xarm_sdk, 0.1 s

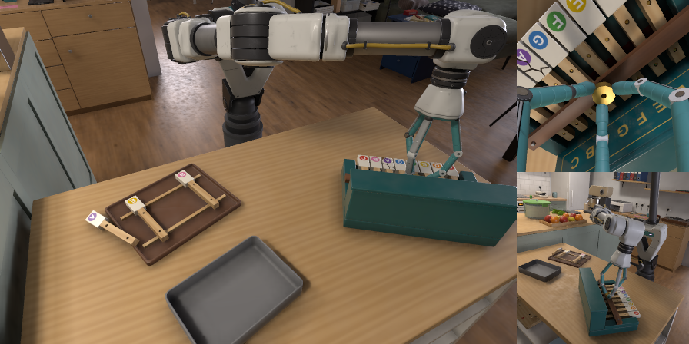R 689 156 73, 16 -11 -98, 96 -22 18, 22, tips 0 -17 198, 15 10 199, -15 8 199. Base. Camera 1036 -367 536, -70 29 -65, 39 92 0
arm.set_servo_cartesian([688.7, 155.9, 72.8, 169.8, 3.9, 76.2])
arm.set_gripper_position(105)
arm.move_thumb(0.0, -16.7, 198.2)
arm.move_index(14.6, 10.1, 198.5)
arm.move_middle(-15.2, 7.7, 199.0)
base.move(0.0, 0.0, 0.0)

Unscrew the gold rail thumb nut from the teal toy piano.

arm.set_servo_cartesian([688.6, 157.3, 71.9, 174.7, 9.4, 115.4])
arm.set_gripper_position(32)
arm.move_thumb(0.0, -11.7, 197.2)
arm.move_index(6.6, 1.1, 195.5)
arm.move_middle(-4.2, 5.7, 196.0)
base.move(0.1, 0.0, 0.0)
